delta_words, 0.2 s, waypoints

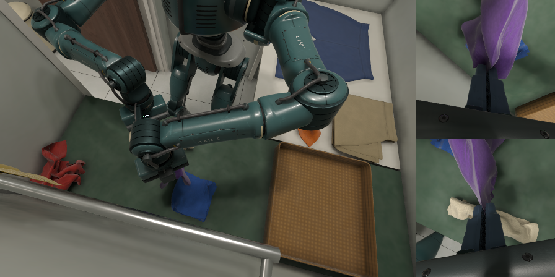R -130 535 211, 12 95 -28, -91 0 -42, 3. L -80 538 92, 7 99 -15, 91 0 40, 2. Base. Camera 1530, 4 93 36, 100 -5 0

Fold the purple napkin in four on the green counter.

R right 16 down 1 near 2 ccw 6 open 3 L right 28 away 4 ccw 6 close 2 B500500500
